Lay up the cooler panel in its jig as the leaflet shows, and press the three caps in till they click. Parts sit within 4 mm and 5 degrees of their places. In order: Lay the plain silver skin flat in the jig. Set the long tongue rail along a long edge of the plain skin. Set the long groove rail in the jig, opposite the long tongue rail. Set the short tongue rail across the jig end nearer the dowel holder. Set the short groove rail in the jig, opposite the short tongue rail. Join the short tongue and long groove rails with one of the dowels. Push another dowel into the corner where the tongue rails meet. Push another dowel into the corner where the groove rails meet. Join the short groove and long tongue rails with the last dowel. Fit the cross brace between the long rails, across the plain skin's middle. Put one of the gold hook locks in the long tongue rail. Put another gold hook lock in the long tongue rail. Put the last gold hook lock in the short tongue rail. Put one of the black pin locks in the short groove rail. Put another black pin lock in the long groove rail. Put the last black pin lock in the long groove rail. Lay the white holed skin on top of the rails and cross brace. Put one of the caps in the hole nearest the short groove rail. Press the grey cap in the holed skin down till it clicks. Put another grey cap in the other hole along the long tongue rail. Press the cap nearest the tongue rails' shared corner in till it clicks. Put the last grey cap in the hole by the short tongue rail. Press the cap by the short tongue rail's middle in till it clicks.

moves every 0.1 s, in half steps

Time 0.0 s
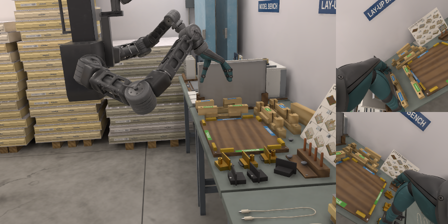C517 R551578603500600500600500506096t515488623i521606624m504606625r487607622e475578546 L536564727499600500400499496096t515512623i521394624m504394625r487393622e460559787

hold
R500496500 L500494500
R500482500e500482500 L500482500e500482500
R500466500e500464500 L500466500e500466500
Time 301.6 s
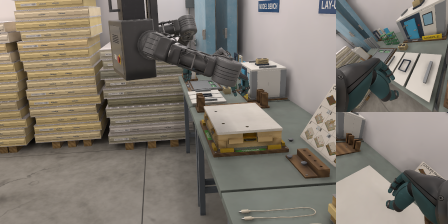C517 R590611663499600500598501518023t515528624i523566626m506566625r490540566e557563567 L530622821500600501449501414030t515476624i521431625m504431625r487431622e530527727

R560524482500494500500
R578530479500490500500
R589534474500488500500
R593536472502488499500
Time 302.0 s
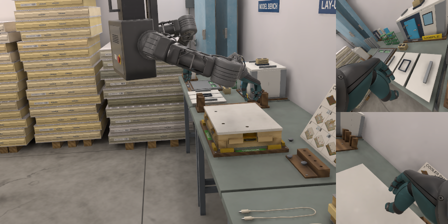C517 R605618659499600499597501525034t515523624i523572626m506571625r490540566e556563565 L530622821500600501449501414030t515476624i521431625m504431625r487431622e530527727

R595538471502490499500
R595540471500490500500
R592540470500488500500e511500515
R589542469501486497500
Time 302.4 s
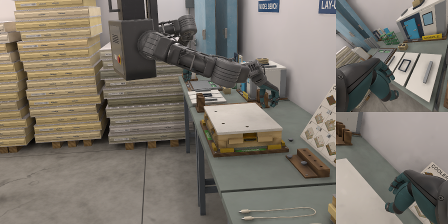C517 R626626653498600500594502533034t515523624i523572626m506571625r490540566e557564567 L530622821500600501449501414030t515476624i521431625m504431625r487431622e530527727

R581548460501486497500
R567558449500484500500
R550564441500480500500
R538568433502480499500
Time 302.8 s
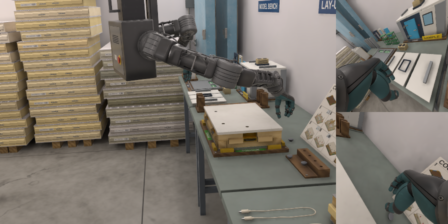C517 R641638642498600500589502545034t515523624i523572626m506571625r490540566e558566569 L531622821500600501449501414030t515476624i521431625m504431625r487431622e530527727

R528570431502480499500
R522564436499482498500
R513548459499488498500
R505532482499494498500
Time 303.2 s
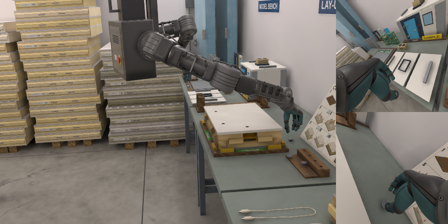C517 R645651630499600500583501556034t515523624i523572626m506571625r490540566e556570570 L530622821500600501449500414030t515476624i521431625m504431625r487431622e530527727

R502522495
R501512497500498500500
R501506497
hold
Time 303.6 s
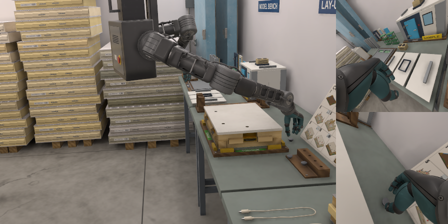C517 R646655629499600500582501557034t515523624i523572626m506571625r490540566e556571571 L530622821500600501449500414030t515476624i521431625m504431625r487431622e530527727

R500502500
hold
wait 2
R497516499
R497532499500502500500
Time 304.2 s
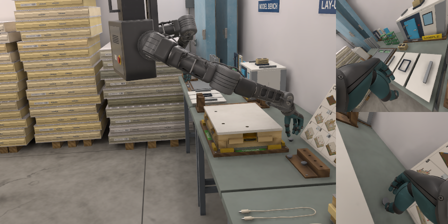C517 R646655629499600500582501557034t515523624i523572626m506571625r490540566e556572571 L530622821500600501449500414030t515476624i521431625m504431625r487431622e530527727

R498534501e502510514
R500526500e504506514
R502516499
R500510500
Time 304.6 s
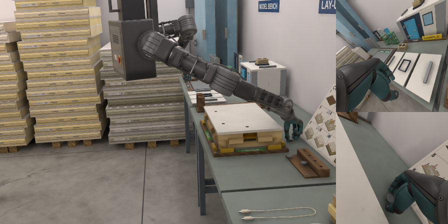C517 R645662628499600500583501556034t515523624i523572626m506571625r490540566e557574574 L531622821500600501449501414030t515476624i521431625m504431625r487431622e530527727

hold
R498506501
Rt500505500i501494500m500495500
hold
Rt500505500i500494500m500495500
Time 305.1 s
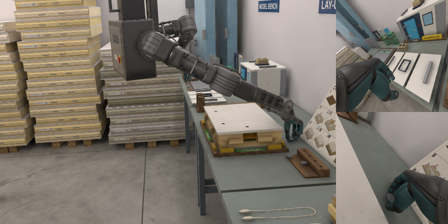C517 R646662629499600501583500556025t515526624i524567626m506567625r490540566e557574574 L531622821500600501449501414030t515476624i521431625m504431625r487431622e530527727

Rt500504500i500493500m500495500
Rt500504500i500493500m500495500
R497506497t500504500i500492499m500495500
Rt500499500i499497499m500494500
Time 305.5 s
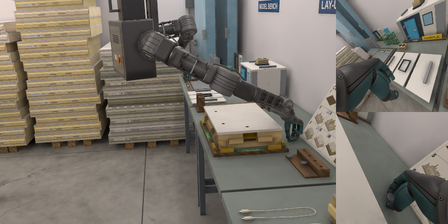C517 R646662629499600501583500556018t515528625i525562626m506562626r490540566e557574574 L531622821500600501449501414030t515476624i521431625m504431625r487431622e530527727

Rt500502499i499496498m500499499
Rt501507498i499495498m500498498r500500498
Ri499495499m500499499r500500497
hold
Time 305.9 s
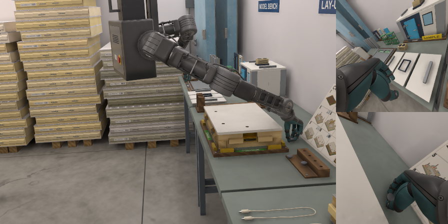C517 R646662629499600501583500556018t515528624i524561625m506561625r490540564e557574574 L531622821500600500449501414030t515476624i521431625m504431625r487431622e530527727

Rr500500497
hold
Ri500496499r500500497
hold
R497504497
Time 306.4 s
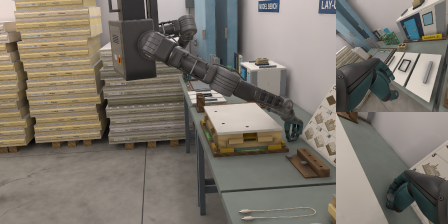C517 R646662629499600501583500556017t515528624i524561626m506561625r490540560e557574574 L531622821500600501449501414030t515476624i521431625m504431625r487431622e530527727

R496494500r500501499
R496484500
R500466500
R502454499
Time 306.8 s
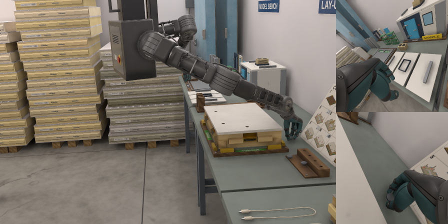C517 R645659629499600500583501556017t515528624i525561626m506561625r490541559e556572572 L530622821500600500449500414030t515476624i521431625m504431625r487431622e530527727

R502444499
R496438502
R492432506500502500500
R483432510501504502500
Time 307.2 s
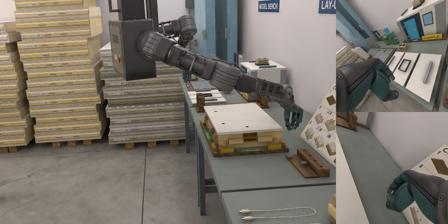C517 R645645629499600500583500556017t515528624i525561626m506561625r490541559e556567566 L530622821500600500449500414030t515476624i521431625m504431625r487431622e530527727

R469434518501506502500
R455440526500508500500e490466467
R437454536500510500500e486474469
R423466545501514502500
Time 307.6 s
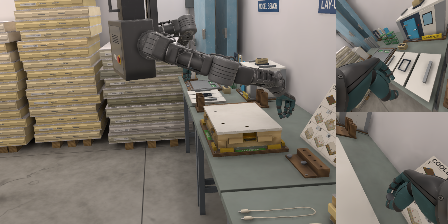C517 R635632634500600500586500551017t515528624i525561626m506561625r490541559e553561559 L531622821500600500449500414030t515476624i521431625m504431625r487431622e530527727

R415482550501516502500
R413494551500516500500
R411500552501516502500
R412500554501516502500
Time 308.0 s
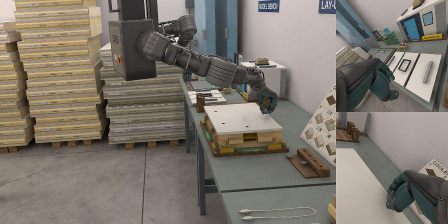C517 R616630645499600500592500540017t515528624i525561626m506561625r490541559e551562557 L530622821500600500449500414030t515476624i521431625m504431625r487431622e530527727

R412500554500516500500
R411500552500516500500
R411500550499516503500e512520527
R411498552499516503500e517524538
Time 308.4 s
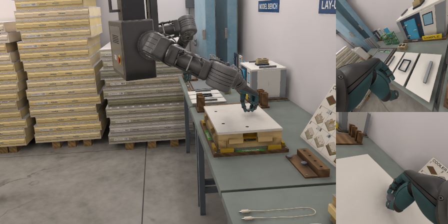C517 R597630656499600501596501528017t515528624i525561626m506561625r490541559e552567561 L530622821500600501449500414030t515476624i521431625m504431625r487431622e530527727

R412498554500516500500e518530545
R411502552500516500500
R411500552498516501500
R413498551498516501500
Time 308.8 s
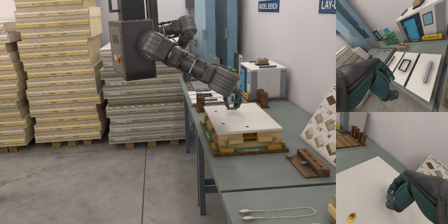C517 R578629668499600501599501516017t515528624i525561626m506561625r490541559e555574572 L530622821500600501449500414030t515476624i521431625m504431625r487431622e530527727

R415500550500516500500
R423502545500514500500e507536571
R449510529498508501500
R478514514500504500500
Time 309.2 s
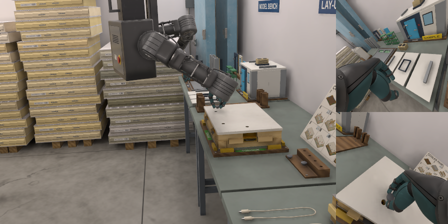C517 R562630677499600500600501506017t515528624i525561626m506561625r490541559e557582585 L530622821500600501449501414030t515476624i521431625m504431625r487431622e530527727

R491516504
R496510502
R498506501
R498504501
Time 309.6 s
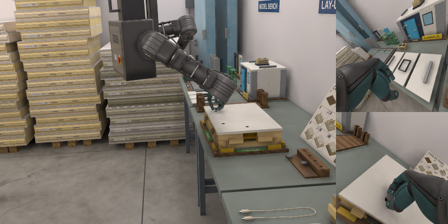C517 R561632677499600501600501505017t515528624i525561626m506561625r490541559e556584586 L530622821500600501449501414030t515476624i521431625m504431625r487431622e530527727

hold
hold
hold
R500504500
R498510501
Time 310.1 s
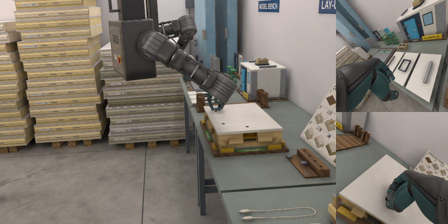C517 R561632678499600501600501505017t515528624i525561626m506561625r490541559e556584586 L530622821500600501449500414030t515476624i521431625m504431625r487431622e530527727

R498512501
R498508501t501505499i499497499
R500506500t500502500i500499500m500499500
Rt500499500i500502500m500501500
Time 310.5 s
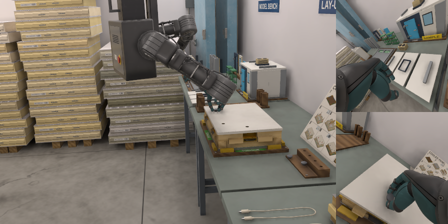C517 R561634678499600501600500505018t515528624i524561626m506561625r490541559e556585587 L531622821500600501449501414030t515476624i521431625m504431625r487431622e530527727

Rt500497500i500504500m500504500
Rt500495500i500506500m500506500
Rt500493500i500510500m500509500r500499503
Rt501493500i499510500m500508500r500499505
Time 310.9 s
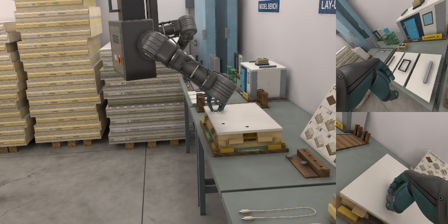C517 R561634678499600501600501505025t515525624i524565625m506566625r490541560e556585587 L531622821500600501449501414030t515476624i521431625m504431625r487431622e530527727

Rt501493500i499509500m500507500r500499505
Rm501504500r500500504
Rt500503500i500499500m501500500
Rt500508500i500496500m500496500r500501499
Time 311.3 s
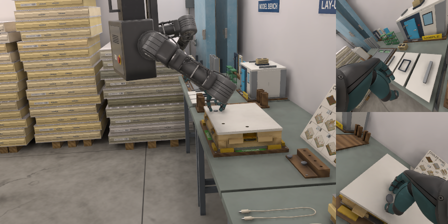C517 R561634678499600501600501505036t515521624i523572625m506572625r490540565e555585587 L530622821500600501449501414030t515476624i521431625m504431625r487431622e530527727

Rr500500497
Rr500500497
Rt500505499r500500497
R503496497t500499500i500501500m500501500r500500503
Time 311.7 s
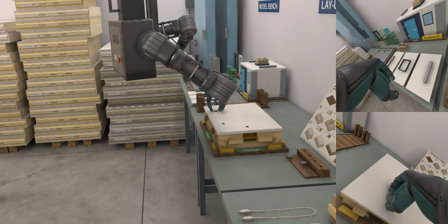C517 R560634678499600501600501506027t515526624i523568625m506568625r490540562e555585587 L530622821500600501449501414030t515476624i521431625m504431625r487431622e530527727

R503490497t500503501i500497501m500496501
R502490499t500502501
Rt500504500i500496500m500496500
Rt500506500i500493500m500494500
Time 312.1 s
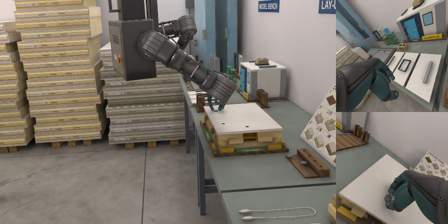C517 R561633677499600501600501505021t515529625i523565626m506564626r490540566e556584586 L530622821500600501449501414030t515476624i521431625m504431625r487431622e530527727

hold
Rt500504500i500494500m500495500
Rt500505500i500493500m500494500
Rt500505500i500494500m500494500
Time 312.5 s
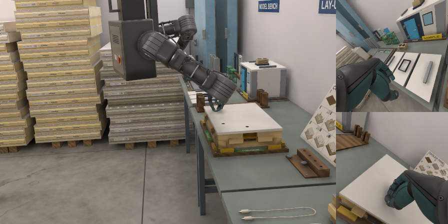C517 R561633677499600501600501505009t515534625i523558626m506558626r490540566e556584586 L530622821500600501449501414030t515476624i521431625m504431625r487431622e530527727

Rt500505500i500493500m500497500
Rt500505500i500495499m500500499
Rt500504498i500497498m500496498
Rt500506497i499498498r500500497
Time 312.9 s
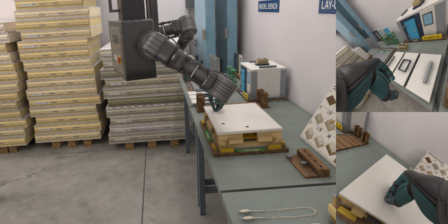C517 R561632677499600501600501505001t515538625i524553626m506556625r490540566e556584586 L530622821500600501449501414030t515476624i521431625m504431625r487431622e530527727

Rm500496499
R500506500t500503499r500500497
R500510500t500501500i500499500r500500497
R500516500r500501498
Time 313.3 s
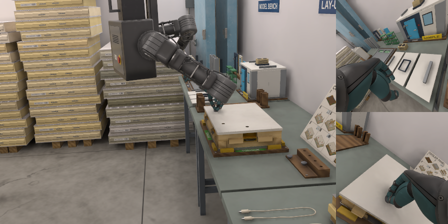C517 R561633678499600501600501505000t515541623i523550624m506552624r490540562e556584586 L531622821500600501449501414030t515476624i521431625m504431625r487431622e530527727

R499520498
R499522498r500501499
R499526498t501503499
R499528498r500500499 L498500501
R498526496r500500499
R498518496
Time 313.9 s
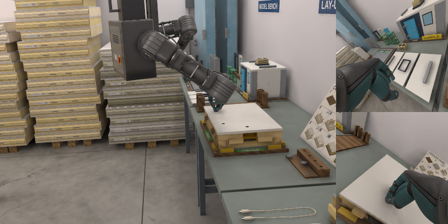C517 R561633678499600502600501506000t514540623i523549624m506551624r490541560e555585586 L531622821500600500449500414030t515476624i521431625m504431625r487431622e530527727

R497508497
R497496497
R499488498e507492506
R502488499i500499500r500500499
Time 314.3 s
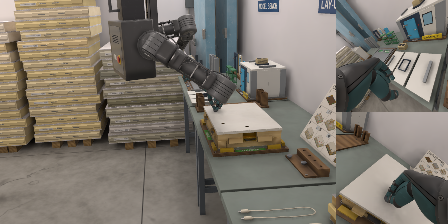C517 R560632677499600501600501505000t515541623i523551625m506552624r490542559e556584586 L530622821500600500449500414030t515476624i521431625m504431625r487431622e530527727

hold
hold
hold
R503482497t501500500i500501500m500501500r500500501
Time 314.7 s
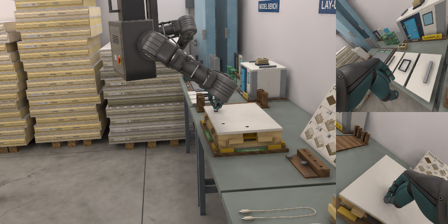C517 R561631677499600501600501505000t515541623i524551625m506552624r490542559e556584586 L530622821500600501449501414030t515476624i521431625m504431625r487431622e530527727

R510466487t500492501i501508501m500508501r500499503
R528472459t500484502i501514501m500516501r500499506
R547488429t500483501i500517500m500517500r500499506
R557498411i499513499m500512500e480452404
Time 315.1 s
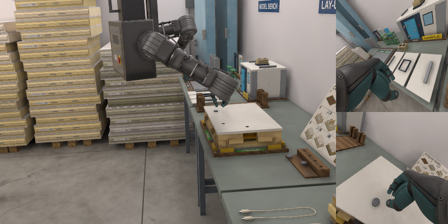C517 R567626669499600501600501505022t515528625i524564626m506566625r490540564e556579577 L530622821500600500449500414030t515476624i521431625m504431625r487431622e530527727

R561500410m500505500r500500502e473446405
R561500410i500503500e465446411
R561502410e460448419
R560502408
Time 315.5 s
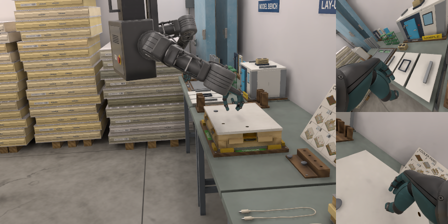C517 R580626650499600500600501506033t515523624i524571625m506571625r490540566e548567557 L530622821500600500449500414030t515476624i521431625m504431625r487431622e530527727

R562500407
R560500408
R561502410498502501500
R561500410
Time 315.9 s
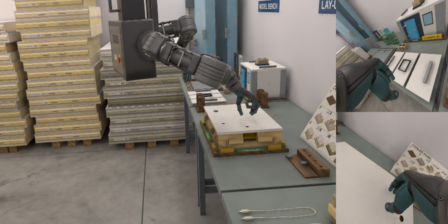C517 R593626630499600500600501505033t515523624i524571625m506571625r490540566e539557544 L530622821500600500449500414030t515476624i521431625m504431625r487431622e530527727

R561500410500500500500
R560502408
R560502408
R561500410
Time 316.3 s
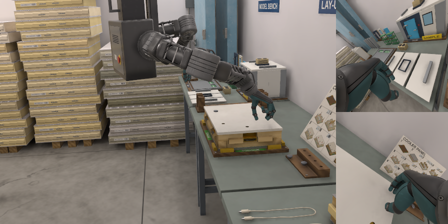C517 R606627610499600500600501505033t515523624i524571625m506571625r490540566e531550538 L530622821500600500449500414030t515476624i521431625m504431625r487431622e530527727

R561500410
R560502408
R559508411
R554524419
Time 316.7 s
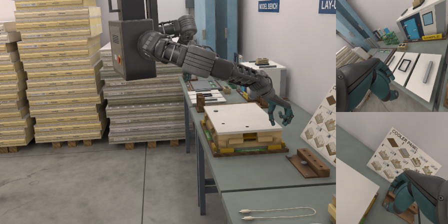C517 R619627590499600500600501505033t515523624i524571625m506571625r490540566e529547536 L530622821500600500449500414030t515476624i521431625m504431625r487431622e530527727

R546540432
R531554451
R518562470
R510566487
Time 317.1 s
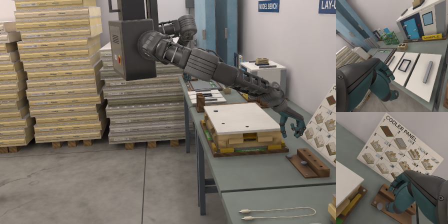C517 R627638579499600500600501505033t515523624i524571625m506571625r490540566e531551538 L530622821500600501449500414030t515476624i521431625m504431625r487431622e530527727

R505564496e520522515
R501552497
R502536499499500498500
R498526501
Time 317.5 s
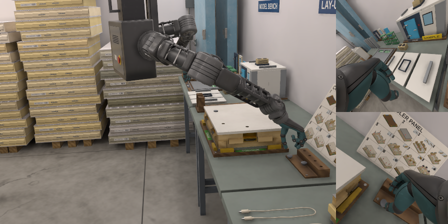C517 R627650578499600500600501505033t515523624i524571625m506571625r490540566e534555540 L530622821500600501449501414030t515476624i521431625m504431625r487431622e530527727

R498514501
R500506500
R502504499
hold
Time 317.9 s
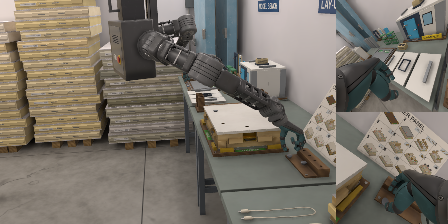C517 R627652578499600500600501505033t515523624i524571625m506571625r490540566e535556541 L530622821500600501449501414030t515476624i521431625m504431625r487431622e530527727

hold
hold
R497518499
R496534500
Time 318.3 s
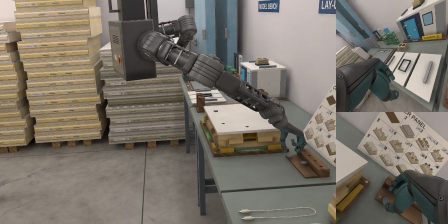C517 R627655578499600500600501505033t515523624i524571625m506571625r490540566e535557541 L530622821500600500449500414030t515476624i521431625m504431625r487431622e530527727

R496536500502500499500
R497526499
R495526498m500503501
R493530499m500506502
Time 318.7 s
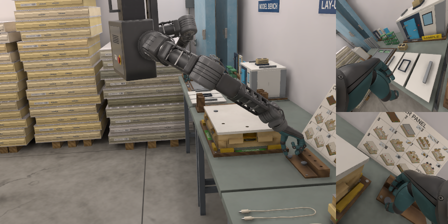C517 R628657578502600501600498505031t515523624i524571625m506565623r490540566e535558542 L531622821500600500449500414030t515476624i521431625m504431625r487431622e530527727

Rm500508503
R488530499t500505500i500495500m500503504
Rm500502503
Ri500495500m500501503
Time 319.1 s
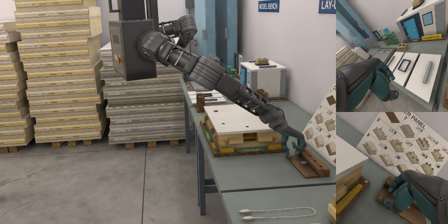C517 R629657578504600501600496505022t515527624i524567625m506561623r490540566e536559542 L531622821500600500449501414030t515476624i521431625m504431625r487431622e530527727

Rt500504500i500495500m500500503
Rt500504500i500495500
Ri500495500m500498502
Rt500499500i500495500m500496500
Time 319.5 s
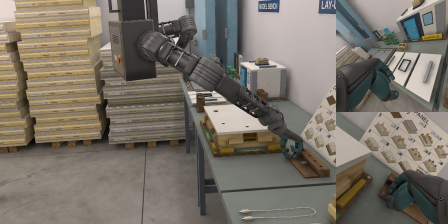C517 R627660578501600501600499505016t515529624i524562626m506559625r490540566e536560543 L531622821500600500449501414030t515476624i521431625m504431625r487431622e530527727

Ri500495500m500495500
Ri500494500m500495500
Ri500494500m500495500
Ri500493500m500495500
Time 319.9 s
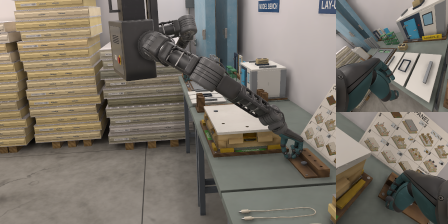C517 R627660578500600501600500505013t515527624i524557626m506554626r490540566e536560543 L531622821500600500449501414030t515476624i521431625m504431625r487431622e530527727

Rt500503500i500497500m500499500
Rt500508498i499498498m500499498r500500499
Rm500499498r500500497
Rt500509498i499497498m500496498
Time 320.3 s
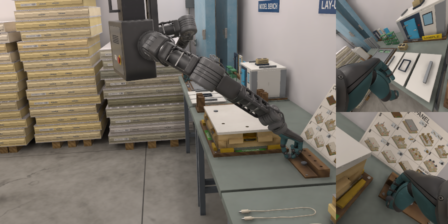C517 R627660578500600501600500505010t515529624i524555625m507553625r490540564e536560543 L530622821500600501449500414030t515476624i521431625m504431625r487431622e530527727

Rt500507499r500500497
Ri499496499r500500497
Rm499496499
hold
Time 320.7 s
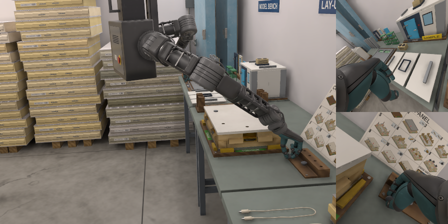C517 R627660578500600501600500505009t515529625i523554625m506552625r490540561e536560543 L530622821500600500449501414030t515476624i521431625m504431625r487431622e530527727

R497502499r500501498
R497492499
R497480499
R500464500
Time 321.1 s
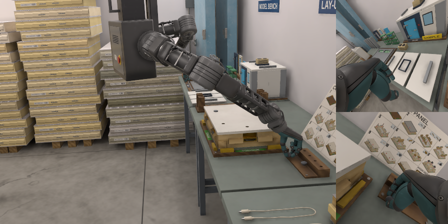C517 R627657578500600501600500505009t515529625i523554625m506552625r490541559e536559542 L530622821500600501449500414030t515476624i521431625m504431625r487431622e530527727

R500452500
R498440501500498500500
R495432504
R491430508500492500500
